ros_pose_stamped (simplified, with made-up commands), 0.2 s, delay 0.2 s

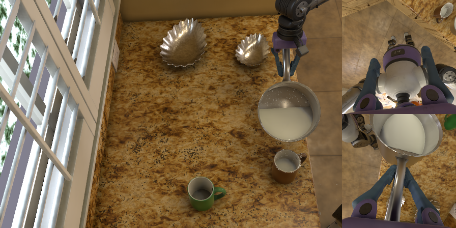R 202 -538 264, 21 21 -95, 71 -70 0, 10. L 305 -49 472, 0 0 -100, 0 -100 0, 100. Camera 895 -136 1236, -30 -46 -83, -73 67 -11
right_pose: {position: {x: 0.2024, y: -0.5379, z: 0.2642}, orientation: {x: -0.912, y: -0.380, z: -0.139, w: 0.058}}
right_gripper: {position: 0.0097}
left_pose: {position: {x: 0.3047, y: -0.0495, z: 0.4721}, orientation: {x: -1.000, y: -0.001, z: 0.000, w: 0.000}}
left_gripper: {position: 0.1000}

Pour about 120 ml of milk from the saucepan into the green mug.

right_pose: {position: {x: 0.2250, y: -0.5415, z: 0.2836}, orientation: {x: -0.922, y: -0.349, z: -0.155, w: 0.058}}
right_gripper: {position: 0.0000}
left_pose: {position: {x: 0.3044, y: -0.0486, z: 0.4722}, orientation: {x: -1.000, y: -0.001, z: 0.000, w: 0.000}}
